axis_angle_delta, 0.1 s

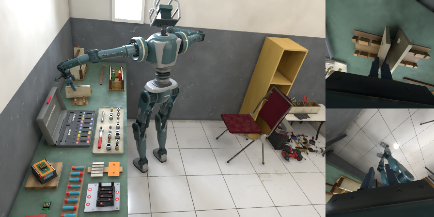R 337 -326 273, -20 18 -96, -82 -57 6, 31. L 305 632 97, -12 -32 -94, 94 -33 -1, 7. Base. Camera -1430 1191 1143, 62 -55 -56, -60 -79 11

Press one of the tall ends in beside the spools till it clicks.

right position: 0.0 0.0 0.0
left position: 0.1 -0.1 4.0; rotation: -0.87 -0.42 0.26 0.1; gripper: 0.0
